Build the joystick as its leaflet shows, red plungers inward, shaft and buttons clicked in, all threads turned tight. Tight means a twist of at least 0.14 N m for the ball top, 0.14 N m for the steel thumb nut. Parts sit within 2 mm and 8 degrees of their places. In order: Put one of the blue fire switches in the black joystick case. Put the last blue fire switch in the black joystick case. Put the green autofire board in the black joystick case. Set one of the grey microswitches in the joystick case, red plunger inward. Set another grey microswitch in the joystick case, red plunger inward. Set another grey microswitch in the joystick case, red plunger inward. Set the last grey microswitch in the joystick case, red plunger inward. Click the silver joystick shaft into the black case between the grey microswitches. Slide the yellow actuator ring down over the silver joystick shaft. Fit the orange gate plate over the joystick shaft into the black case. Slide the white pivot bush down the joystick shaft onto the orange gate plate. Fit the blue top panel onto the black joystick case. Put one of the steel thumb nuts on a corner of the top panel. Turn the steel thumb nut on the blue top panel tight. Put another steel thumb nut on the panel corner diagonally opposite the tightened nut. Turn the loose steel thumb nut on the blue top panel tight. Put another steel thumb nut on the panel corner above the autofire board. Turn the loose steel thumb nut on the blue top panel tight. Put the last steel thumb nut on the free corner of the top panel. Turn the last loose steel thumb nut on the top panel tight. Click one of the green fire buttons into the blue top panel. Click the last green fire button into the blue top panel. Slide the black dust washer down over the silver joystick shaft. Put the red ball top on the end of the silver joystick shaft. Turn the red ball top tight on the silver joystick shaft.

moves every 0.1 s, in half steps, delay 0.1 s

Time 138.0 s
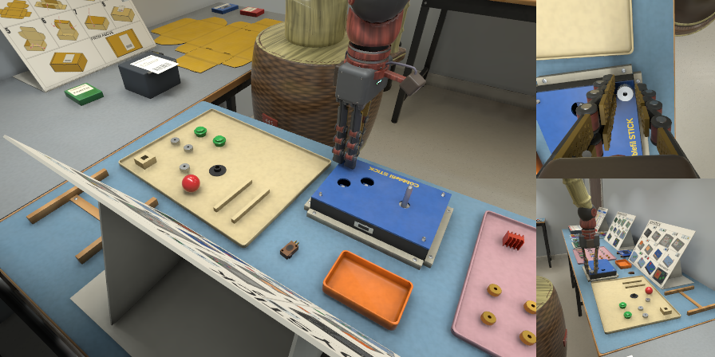C542 R536599381500600501554500584025e531443440

R500498502500374500500
R500498502500374500500
R500496502500372500500
R500496502500372500500
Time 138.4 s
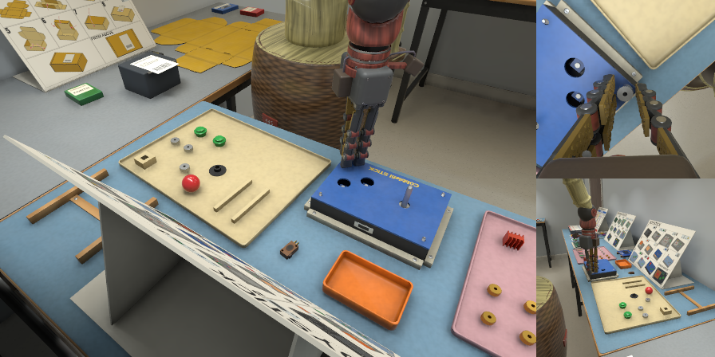C542 R536599381500600501468499595025e531443440

R500496502500374500500
R500498502500374500500
R500496502500374500500
R500496502500374500500
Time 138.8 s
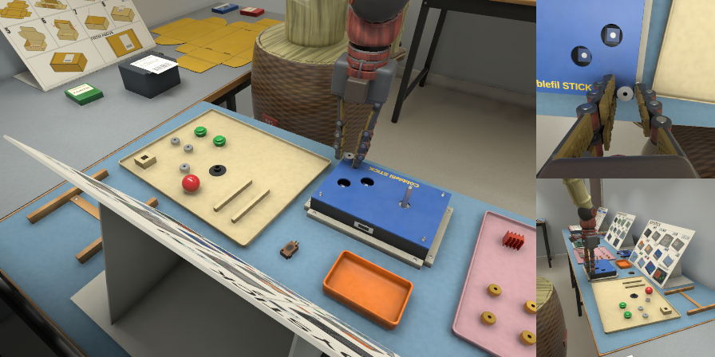C542 R536599381500600500406499534025e531443440

R500496502500372500500
R501498502500372500500
R501498502500374500500
R501496502500374500500
